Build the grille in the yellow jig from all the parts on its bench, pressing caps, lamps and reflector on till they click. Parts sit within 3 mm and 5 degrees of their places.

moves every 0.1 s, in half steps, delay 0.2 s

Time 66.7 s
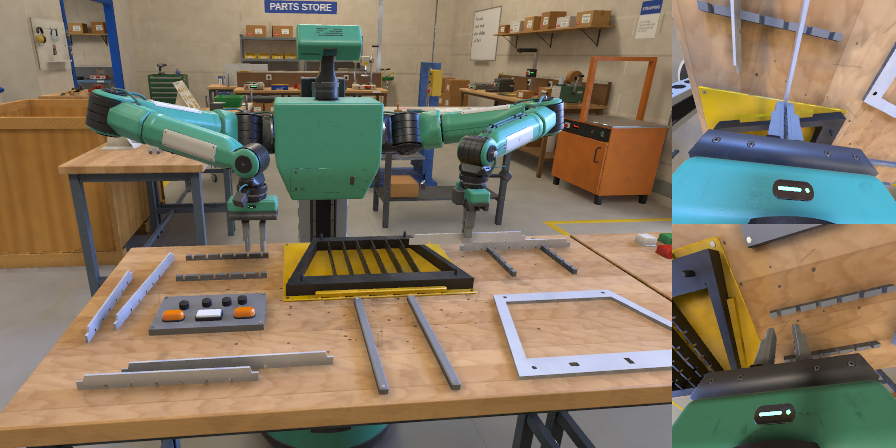C520 R449612507501600500400501493024e363534534 L582609527500600500512500401003e648539591

R400498467e449522557 L395498501e447476407
R402498468498502500500e456522554 L397498499500500502500e440474411
R401498470498504500500e462520551 L397498499e434478412
R401498470500504502500 L397498499e429480415
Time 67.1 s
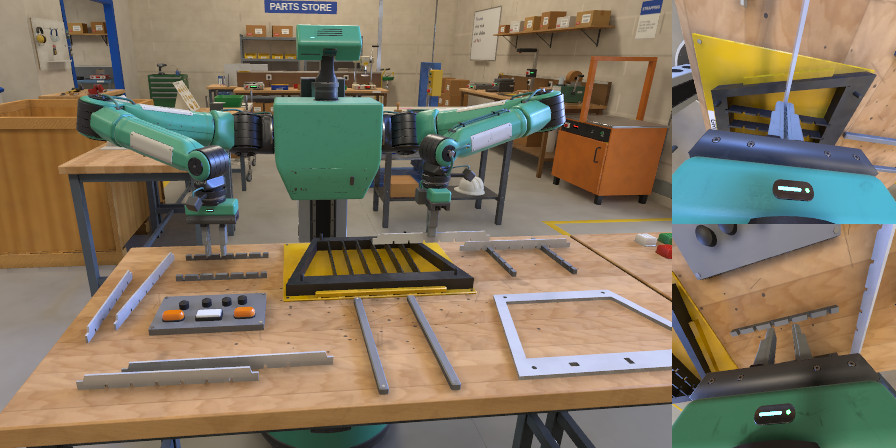C520 R427612499501600500400501496024e350539547 L558608526500600500511500401003e638533571

R403500470 L397500499e423482418
R409502471500502502500 L403500500e420488426
R419506474 L413504502e428492437
R448518484500502500500 L445518502
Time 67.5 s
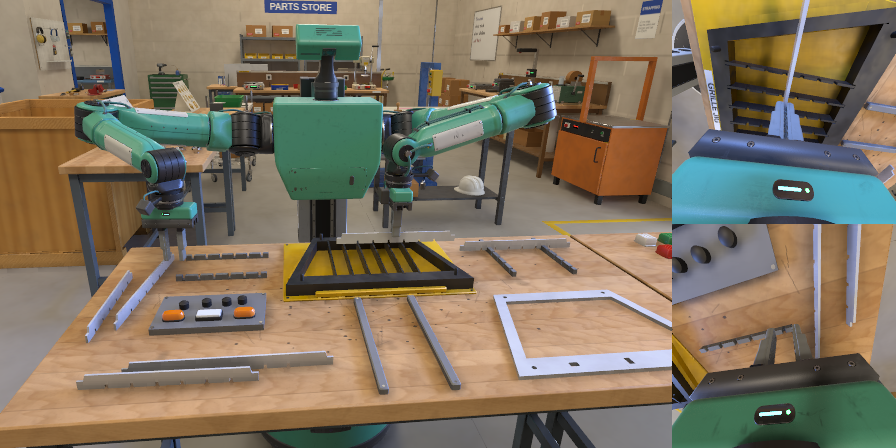C520 R405612493501600500400501498024e342543559 L535609526499600500512500401003e622528552

R475526494 L474528500500500502500
R494516499 L494520501
hold
R502498502
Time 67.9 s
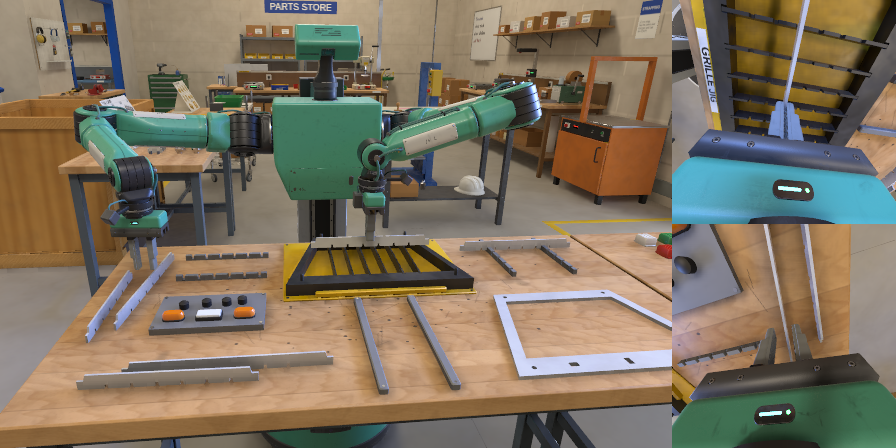C520 R392617488501600501400501499024e339546563 L521613526498600500512501401003e610529542

hold
R502498502
hold
R506496503 L504498501
